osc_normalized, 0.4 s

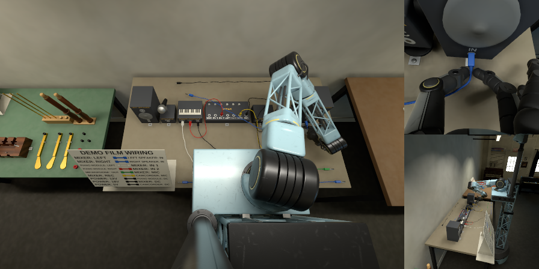R 461 -479 37, 65 -8 -76, -2 -100 9, 6, tips 0 -16 175, 30 113 166, 0 12 177, -30 114 166. Base. Head 0 69. Camera -4 203 1113, 36 0 -93, 0 -100 0

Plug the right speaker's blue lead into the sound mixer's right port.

[-0.004, -0.002, -0.002, 0.000, 0.000, 0.000, 0.73, 0.000, -0.007, 0.001, 0.000, 0.034, -0.027, 0.000, 0.010, 0.001, 0.000, 0.020, -0.018, -0.002, 0.000, -0.001, 0.000, 0.000]
